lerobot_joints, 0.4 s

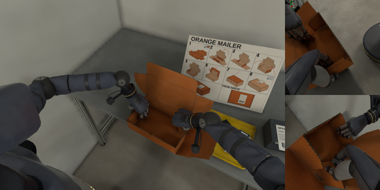R joints 81 44 -106 96 -79 30 119, 542 -105 910, 36 3 -93, -9 100 0, 0, tips 24 39 124, 21 50 125, 5 43 121, -12 42 120, -27 49 109. L joints 63 36 -77 90 85 -68 -44, 500 110 894, 0 21 -98, 4 98 21, 9, tips 16 -37 123, 21 -61 124, 4 -61 124, -12 -61 120, -27 -60 109. Torso joints 755. Base. Camera 111 -223 1675, 51 37 -78, 51 -86 -7
{"right_j1.pos": 80.9, "right_j2.pos": 43.7, "right_j3.pos": -105.7, "right_j4.pos": 96.1, "right_j5.pos": -79.3, "right_j6.pos": 29.8, "right_j7.pos": 118.8, "right_grip.pos": 0, "right_thumb_x.pos": 23.6, "right_thumb_y.pos": 38.9, "right_thumb_z.pos": 123.6, "right_index_x.pos": 20.8, "right_index_y.pos": 50.2, "right_index_z.pos": 125.4, "right_middle_x.pos": 5.1, "right_middle_y.pos": 43.3, "right_middle_z.pos": 121.1, "right_ring_x.pos": -11.9, "right_ring_y.pos": 42.3, "right_ring_z.pos": 119.8, "right_little_x.pos": -27.0, "right_little_y.pos": 48.7, "right_little_z.pos": 109.0, "left_j1.pos": 62.5, "left_j2.pos": 36.2, "left_j3.pos": -76.9, "left_j4.pos": 90.5, "left_j5.pos": 85.4, "left_j6.pos": -68.0, "left_j7.pos": -43.7, "left_grip.pos": 10, "left_thumb_x.pos": 16.0, "left_thumb_y.pos": -36.8, "left_thumb_z.pos": 122.9, "left_index_x.pos": 20.8, "left_index_y.pos": -60.6, "left_index_z.pos": 124.1, "left_middle_x.pos": 3.7, "left_middle_y.pos": -61.4, "left_middle_z.pos": 124.0, "left_ring_x.pos": -11.9, "left_ring_y.pos": -61.4, "left_ring_z.pos": 120.2, "left_little_x.pos": -27.0, "left_little_y.pos": -60.3, "left_little_z.pos": 108.5, "t1.pos": 755.0, "forward.pos": 0.0, "left.pos": 0.0, "turn_left.pos": 0.0}

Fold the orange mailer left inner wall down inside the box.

{"right_j1.pos": 79.2, "right_j2.pos": 43.0, "right_j3.pos": -105.7, "right_j4.pos": 94.5, "right_j5.pos": -78.3, "right_j6.pos": 29.8, "right_j7.pos": 116.8, "right_grip.pos": 0, "right_thumb_x.pos": 21.5, "right_thumb_y.pos": 71.0, "right_thumb_z.pos": 107.4, "right_index_x.pos": 18.7, "right_index_y.pos": 29.4, "right_index_z.pos": 115.2, "right_middle_x.pos": 4.3, "right_middle_y.pos": 42.4, "right_middle_z.pos": 120.6, "right_ring_x.pos": -11.3, "right_ring_y.pos": 41.4, "right_ring_z.pos": 118.8, "right_little_x.pos": -27.2, "right_little_y.pos": 48.7, "right_little_z.pos": 109.0, "left_j1.pos": 55.5, "left_j2.pos": 40.9, "left_j3.pos": -69.9, "left_j4.pos": 88.1, "left_j5.pos": 99.5, "left_j6.pos": -61.1, "left_j7.pos": -59.0, "left_grip.pos": 1, "left_thumb_x.pos": 17.1, "left_thumb_y.pos": -64.3, "left_thumb_z.pos": 109.8, "left_index_x.pos": 20.2, "left_index_y.pos": -47.5, "left_index_z.pos": 119.6, "left_middle_x.pos": 4.4, "left_middle_y.pos": -53.3, "left_middle_z.pos": 120.4, "left_ring_x.pos": -11.9, "left_ring_y.pos": -59.7, "left_ring_z.pos": 120.4, "left_little_x.pos": -27.0, "left_little_y.pos": -60.2, "left_little_z.pos": 108.5, "t1.pos": 754.2, "forward.pos": 0.0, "left.pos": 0.0, "turn_left.pos": 0.0}
